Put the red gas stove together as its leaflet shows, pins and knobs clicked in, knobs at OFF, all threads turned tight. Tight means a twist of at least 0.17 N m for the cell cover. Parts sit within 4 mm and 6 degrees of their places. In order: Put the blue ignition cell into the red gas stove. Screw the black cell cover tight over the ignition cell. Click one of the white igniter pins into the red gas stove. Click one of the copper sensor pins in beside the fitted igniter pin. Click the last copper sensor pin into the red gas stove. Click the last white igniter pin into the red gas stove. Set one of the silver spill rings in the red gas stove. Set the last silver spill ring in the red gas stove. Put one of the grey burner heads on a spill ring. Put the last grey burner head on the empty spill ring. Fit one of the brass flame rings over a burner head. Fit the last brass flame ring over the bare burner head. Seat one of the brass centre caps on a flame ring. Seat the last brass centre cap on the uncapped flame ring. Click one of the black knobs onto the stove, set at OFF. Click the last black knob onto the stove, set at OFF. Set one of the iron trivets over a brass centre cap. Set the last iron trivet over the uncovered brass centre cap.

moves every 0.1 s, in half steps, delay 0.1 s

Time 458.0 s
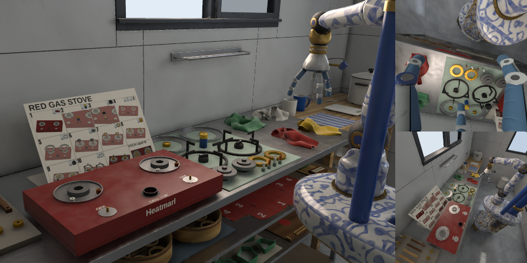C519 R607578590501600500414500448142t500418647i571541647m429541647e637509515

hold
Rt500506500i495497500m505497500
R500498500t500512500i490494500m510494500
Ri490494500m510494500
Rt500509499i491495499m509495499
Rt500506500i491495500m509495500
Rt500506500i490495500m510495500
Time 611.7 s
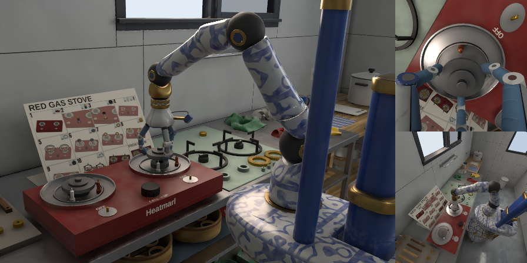C519 R475619540501600499445500416081t500453647i543525647m458525646e533520497

R500500498
R499504496
R499508496
R502510498
R502510500
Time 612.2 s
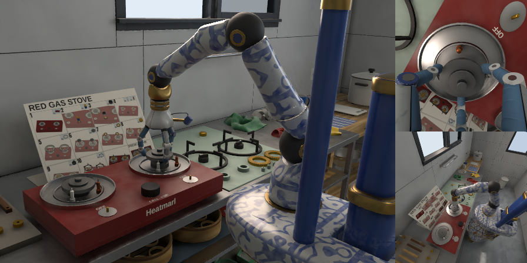C519 R475621540501600499445500416081t500453647i542525647m458525647e532521497

R500510502
R500512500
R500510500m523490495
R500506500
R500504500
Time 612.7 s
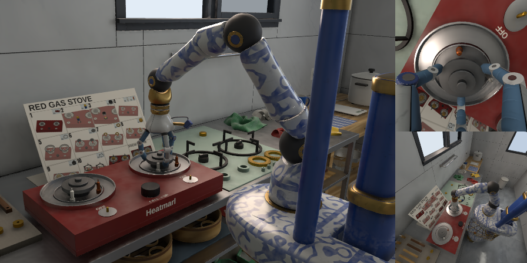C519 R475624540501600499445500416081t500453647i542525647m458525647e531522497

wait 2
R500502500t500512498i481491497m520492497
R500500500t500505499i492496499m508496499
Rt500499500i501500500m499500500
Rt500499500i501501500
Rt500498500i501501500m499501500
Rt500498500i501501500m499501500
Rt500495500i503502500m496502500
Rt500492500i507504500m493504500
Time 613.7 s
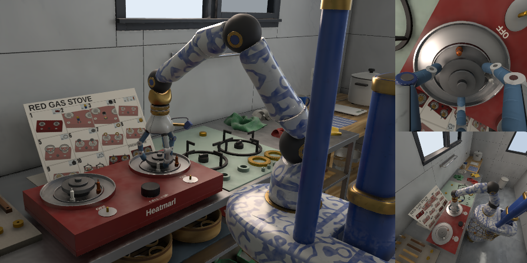C519 R475624540501600499445500416087t500449647i545527647m455526647e531522497

Ri505503500m495503500
R500498500i503501500
Rm499500500
hold
R500498500
hold
R500496500
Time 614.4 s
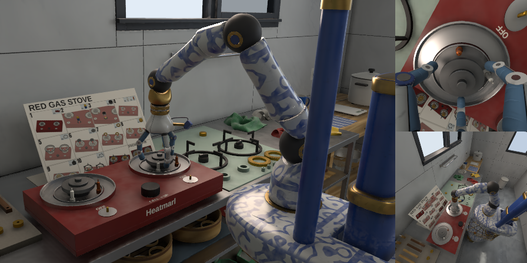C519 R475624540501600499445500416099t500443646i550529647m450529647e531522497

R502486500
R504474501
R520466511502506500500
R539464526502510500500
R562474538500516500500
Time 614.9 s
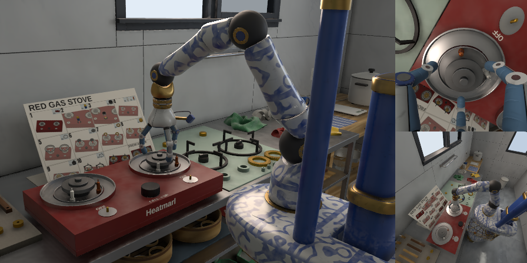C519 R480617542501600500442501418099t500443646i550529647m450529647e537518498

R582490548500520500500
R591504553500522500500
R591512555500522498500e527488514
R589516553500522498500e519494513
R588518551500522500500e517494517
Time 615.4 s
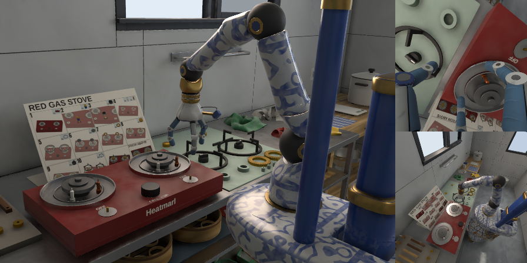C519 R503618556501600499427500432099t500443646i550529647m450529647e547514503

R591520553500524500500e514496520
R591520555500524498500
R589520553502522498500
R589520553502522500500
R589520553500522500500
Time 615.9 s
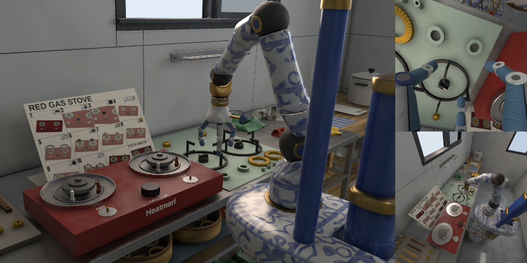C519 R527623571499600499414499449099t500443646i550529647m450529647e549514509

R589518553500522498500
R589518553502524498500e483516540
R591520553502524498500e482518546
R591522553500522498500e485522555
R589522553500522498500e490524561
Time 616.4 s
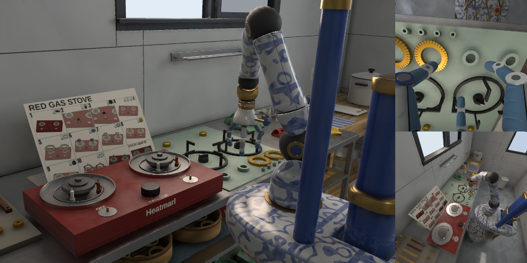C519 R551629586500600498405499469099t500443646i550529647m450529647e546518522

R577524545502520498500e494524558
R561524534502514500500e497522549
R536524520502508500500e496518535
R514524508e496512521
R502516500e495506509
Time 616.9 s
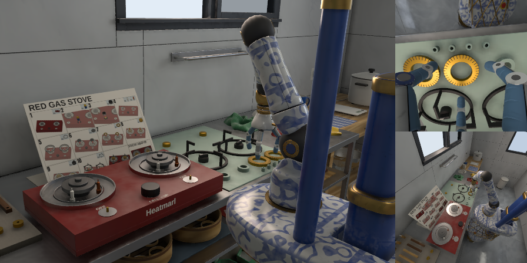C519 R565636594499600499402499480099t500443646i550529647m450529647e545523534

R500506500e498502502
hold
hold
R496512501
R494524501
R494526503
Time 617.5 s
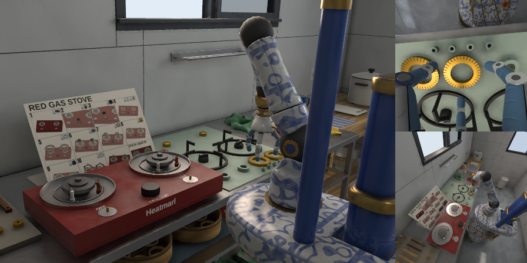C519 R564639594500600499402500480099t500443646i550529647m450529647e544525536

R498524500
R500520500
R500512500
R500506500
hold
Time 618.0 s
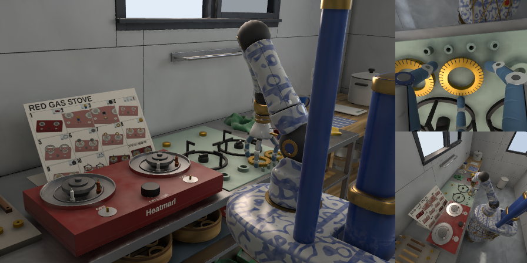C519 R564644594500600499402499480099t500443646i550529647m450529647e543527539

hold
Rt500505500i496497500m504497500
hold
R500500500t500505500m504498500
Ri496498500m505498500
Ri496498500m505498500
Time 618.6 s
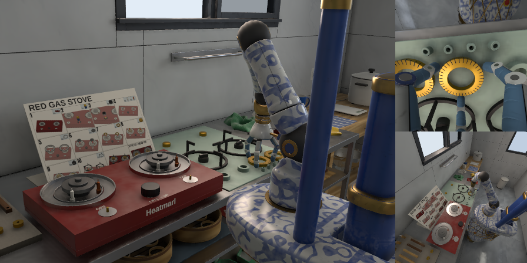C519 R564644594499600499402499480090t500448646i547527647m454527646e543527538

Rt500501500i496498500m505498500
Rt500504500i496498500m504497500
Rt500505500i496498500m504497500
Rt500505500i499500500m500499500
Rt500502500i496498500m504498500
Rt500507499i490494499m510494499
Rt500511499i484490498m516491498
R500494500
R500480500
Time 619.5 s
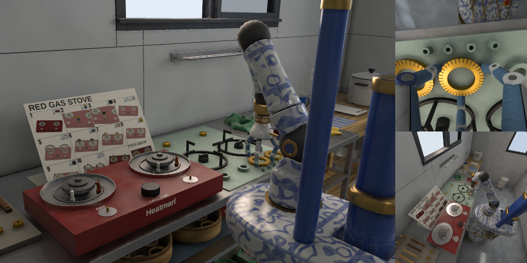C519 R564643594500600499402499480082t500451647i543524647m458524647e543526538

R495462497500498500500i485492498
R486444492500496500500
R472432481500492500500
R453428466498490500500e512466429
R435436453498488500500
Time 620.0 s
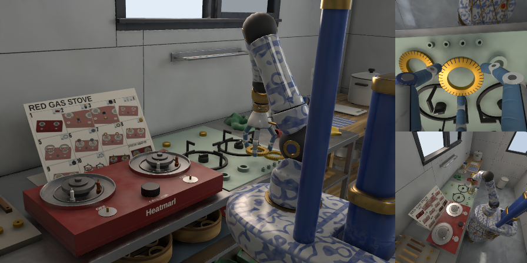C519 R558628590500600499403500474082t500451647i543524647m458524647e546519525

R423452445500486500500
R418468439500486500500
R415478436498488500500
R414484436498488502500
R415484436498486502500
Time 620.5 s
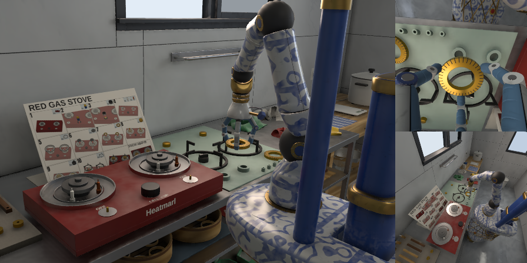C519 R536620573500600499407500463082t500451647i543524647m458524647e555512509

R417484435498486500500
R415484436498488500500e506496477
R415484436498488500500
R415486436498486500500
R415486436498486502500
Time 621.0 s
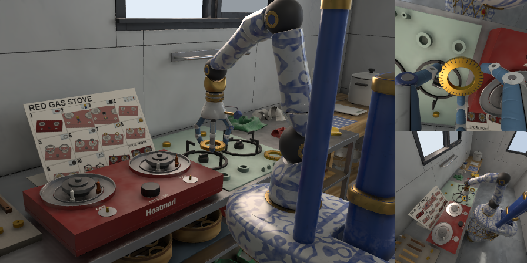C519 R513616556502600499412501452082t500451647i543524647m458524647e556511502

R415484436500488502500
R415484436500488500500
R418486437498488500500
R416486438498486500500e461512474
R418484437498486500500i484493498m515493498e458516471
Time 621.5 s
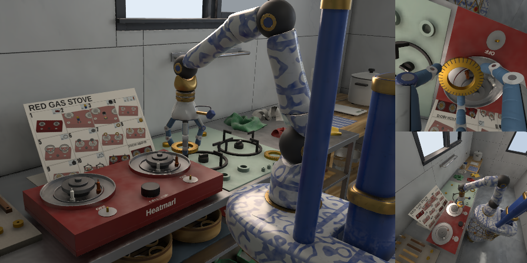C519 R490612538502600500419502441082t500451647i543524647m458524647e549513497

R418484437498488502500e459516473
R416486438498488502500
R415486436500486500500
R416486438500486500500
R416484438498488502500
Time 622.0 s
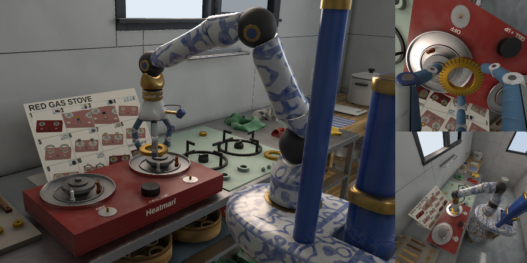C519 R468608521503600500427502432082t500451647i543525647m458524647e536519490

R418484437498488502500
R418486437500488500500e447538475
R415486436500488500500e443546476
R415488436498486502500e442548484
R415492436498486502500e439556488
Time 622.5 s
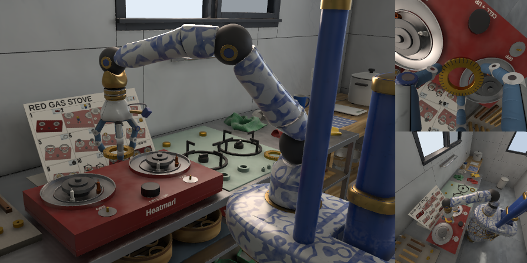C519 R445604503503600500435502424082t500451647i543525647m458524647e521530484

R416504438498488502500e435564491
R416520438498488502500m516493497
R432536451498488502500
R458550469498490502500
R479548485
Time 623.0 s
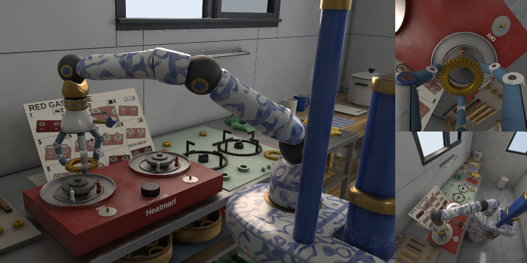C519 R426612489503600500444502417082t500451647i543525647m458525647e505548483

R491536495500498502500
R498520500
hold
R502498500
hold
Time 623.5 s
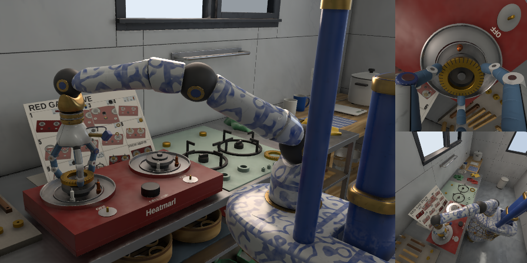C519 R425617488503600500445501417082t500451647i543525647m458525647e504550482

R500498502
hold
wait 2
R500496502
hold
hold
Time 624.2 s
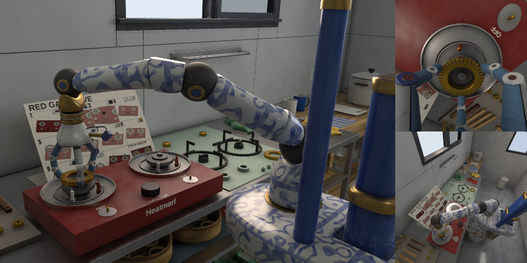C519 R425617488503600500445501417082t500451647i543525647m458525647e504550482

hold
R502500500
R504504497
R503506495
R502508498
R502510500
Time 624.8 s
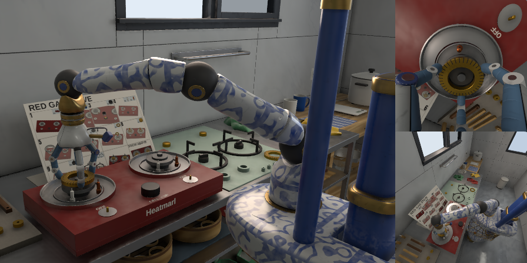C519 R425618488503600500445501417082t500451647i543525647m458525647e505550481

R502508500
R500506500
hold
hold
hold
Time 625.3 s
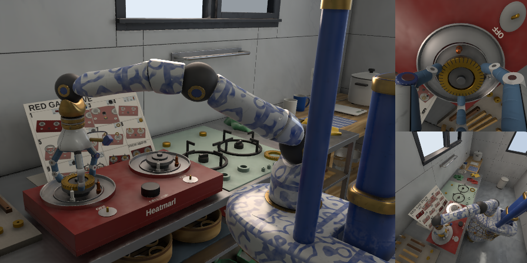C519 R425620488502600500445501417083t500451647i544525647m458525646e504550481

Rt500506499i491496499m509496499
Rt500501500i499500500m501500500
Rt500499500i501500500m499500500
R502496500t500498500i501501500m499501500
Rt500498500i502501500m499501500
R500494500t500497500i502501500m498501500
R500484502t500493500i506503500m493504500
R505470503i504502500m494503500
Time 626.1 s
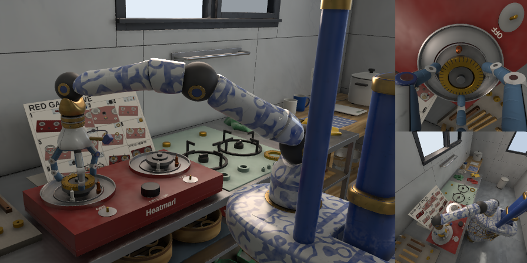C519 R425618488503600500445501417090t500447647i547527647m455527647e505550481

R517456513i503502500
R531448527500498500500
R555454545
R575468558500498500500e562428503
R587484566e566430507
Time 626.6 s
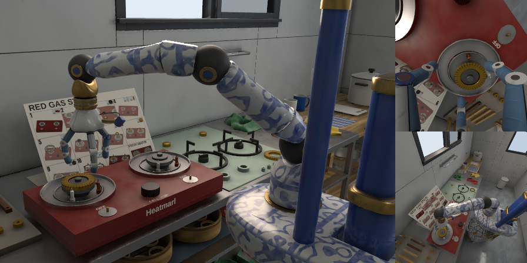C519 R437607497502600500446501416099t500443647i549529647m450529646e515536483

R587498568502496500500e563438513
R588506570e560448520
R590508569500498498500e557456522
R589510567500498498500
R587510568502496498500
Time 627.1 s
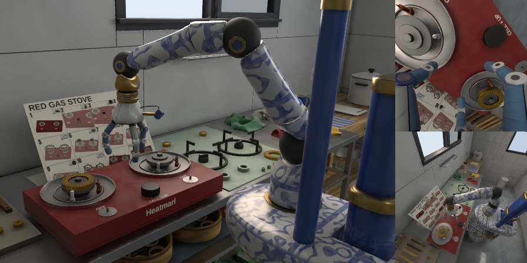C519 R461609515501600499448500414099t500443647i549529647m450529646e532521489

R585510568
R588510570500498500500
R587510568500498500500
R585510566
R585510566502498498500
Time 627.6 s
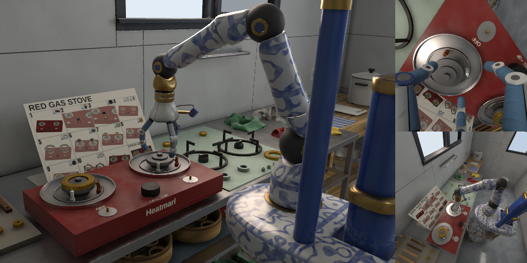C519 R484612534501600499450499413099t500443647i549529647m450529646e546514497

R585510568502496498500e536488518
R585510568e531490517
R585510568500498500500e530492519
R585510568500496500500
R587512566
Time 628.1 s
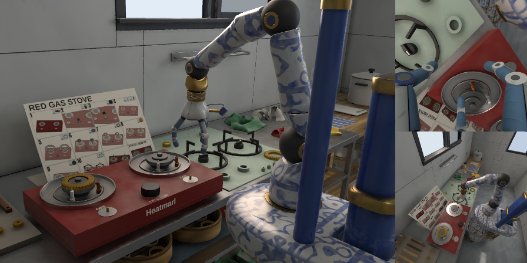C519 R507615553500600499453499412099t500443647i549529647m450529646e556511503

R587512568502498498500
R585510568502498500500
R585510568502498500500
R585510568502498498500
R585510568502498498500e476510527
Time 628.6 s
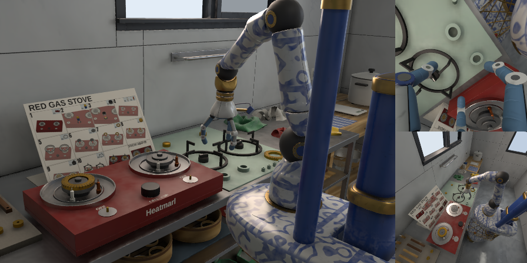C519 R531618571500600499455499411099t500443647i549529647m450529646e557512509

R585510568500496498500
R587510568
R588512570502498500500
R587512568502498500500
R587512568
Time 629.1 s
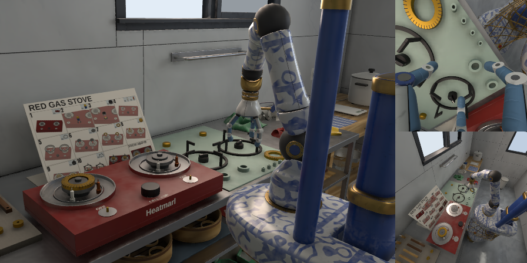C519 R554621590499600498458498409099t500443647i549529647m450529646e551516522

R585514568502496498500e512522569
R585516566e533520569
R585524564502498500500e545522571
R578536561502498500500e559526569
R559546546502498500500e557524557
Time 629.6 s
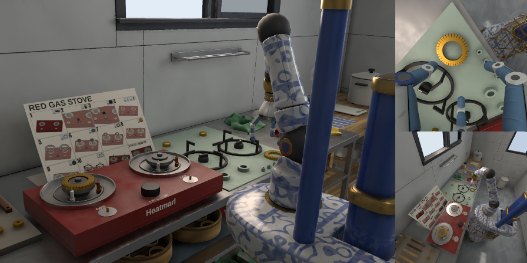C519 R577627608500600498460498408099t500443647i549529647m450529646e560523542

R537550528502498500500e544522543
R515542514e525516528
R503530504
R500514498
R500504498
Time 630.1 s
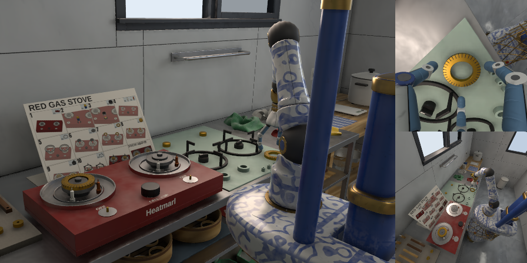C519 R582637611500600498461498408099t500442647i549529647m450529646e567527549

hold
hold
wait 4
R502512500
R504522499
R502524500e512506510
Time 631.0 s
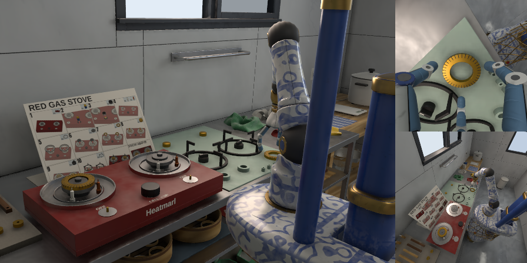C519 R582639611500600499461499408099t500442647i549529647m450529646e567528550

R500522498e514504508
R500518498e511504506
R500510500e509502503
R500504500e506500501
hold
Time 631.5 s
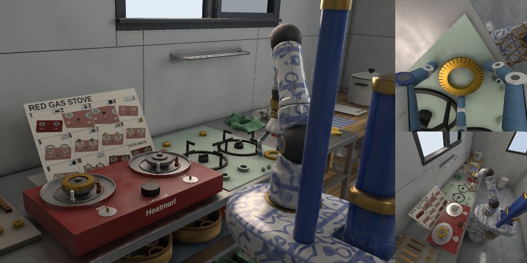C519 R582643611500600499461499408099t500442647i549529647m450529646e569528551

hold
hold
Rt500507500i496498500m504497500
hold
R498500502i496498500m504497500e506498499
Ri496498500m505497500e506498499
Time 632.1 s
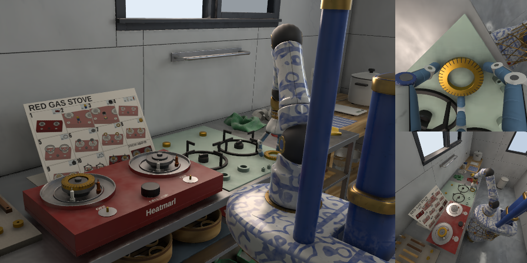C519 R582643612500600499461499408089t500449647i546527647m454527646e570528552

Rt500502500i496497500
Rt500504500i496497500m505498500
Rt500504500i501500500m505498500
Rt500502500i497498500m503498500
Rt500506499i491495499m509495499
Rt500510499i484491498m514491498
R500492500t500511498i484491497m515491497
R500480500m515491498e512490488
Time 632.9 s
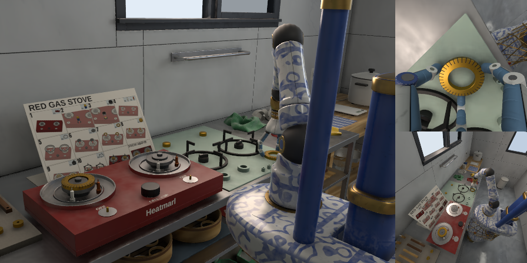C519 R582643612500600499461499408082t500451647i543525647m458524646e571528551

R498462498e520482476
R493442495i486492498e512474467
R482426489t500511499
R466416478500500500500
R447422465
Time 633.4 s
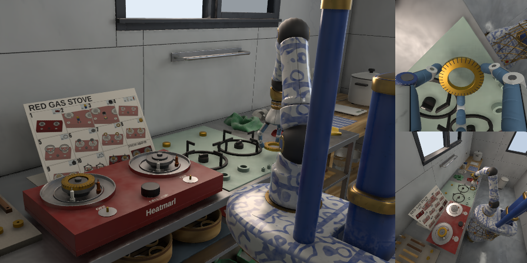C519 R580632610500600499461499408082t500451646i543525647m458524646e573523544

R431440453
R420458449
R413474444
R413484442
R413490442
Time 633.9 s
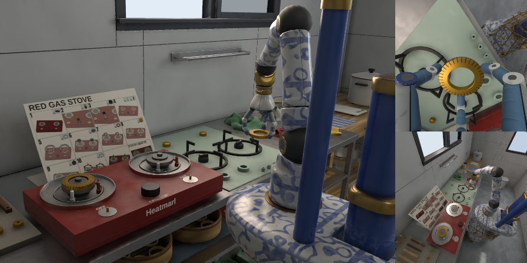C519 R559617596501600500461500408082t500451646i543525647m458524646e568514525

R410492441
R412492440
R412492440
R411490443
R413492442
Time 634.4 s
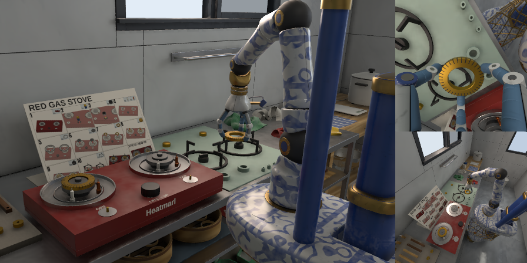C519 R535615580501600500460500408082t500451646i543525647m458524646e565512517

R412492440
R413492442
R413492442
R412492440
R412492440498500500500
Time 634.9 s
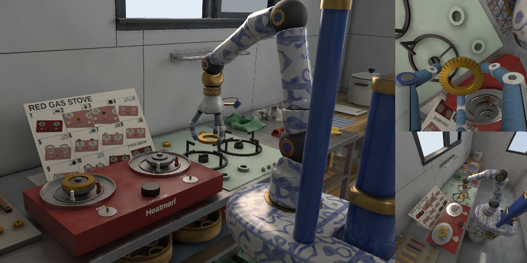C519 R511613564502600500460501408082t500451646i543524647m458524646e560512514

R410492441
R411494443
R413496442
R412500440
R422508447498500502500
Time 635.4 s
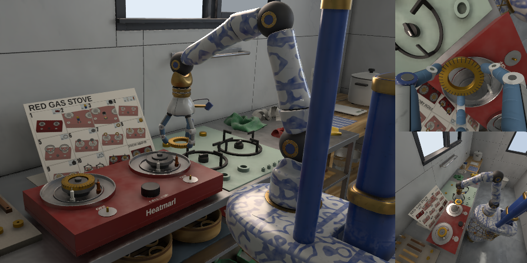C519 R487612548502600500460501408082t500451646i543524647m458524646e550515516

R438518458
R459524475
R481524487
R495518497
hold
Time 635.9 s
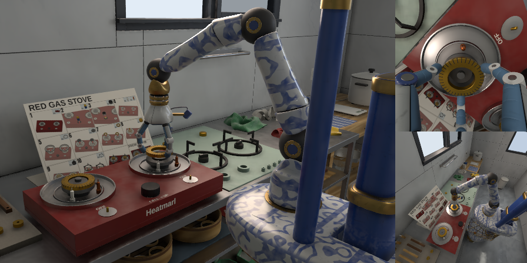C519 R475617540502600499460500408082t500451646i543525647m458524647e542518517

hold
hold
hold
R502498502
R503500504502500502500
R502504502
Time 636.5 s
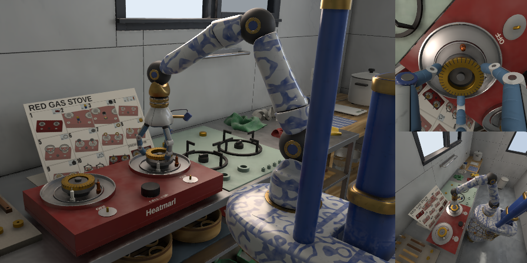C519 R475618540501600499460500408082t500451646i543525647m458524647e543518517

R502508500
R500510500
R500508500
R500504500
hold
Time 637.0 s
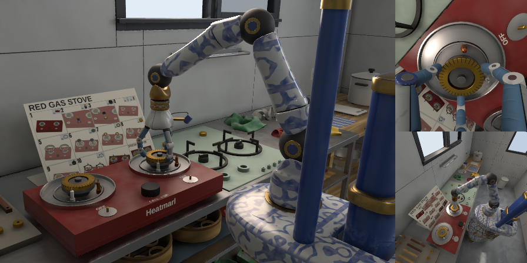C519 R475620540501600500460500408082t500451646i543525646m458524647e542518518

hold
Rt500506499i492496499m508495499
Rt500501500i499500500m501500500
Rt500499500i501500500m499500500
R502496500t500498500i501501500m499501500
Rt500498500i502501500m498501500
R500494500t500497500i502501500m498501500
R500488500t500494500i506503500m494504500
R500482500i505503500
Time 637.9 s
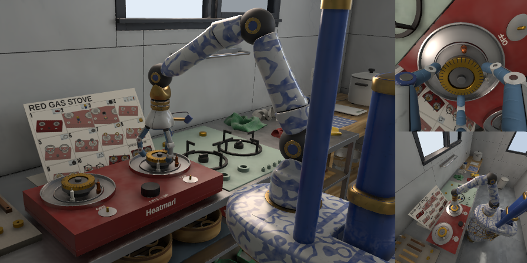C519 R475619540501600500460500408089t500447647i545526647m455526647e543518517

R500480500
R500480500
hold
R500496500
hold
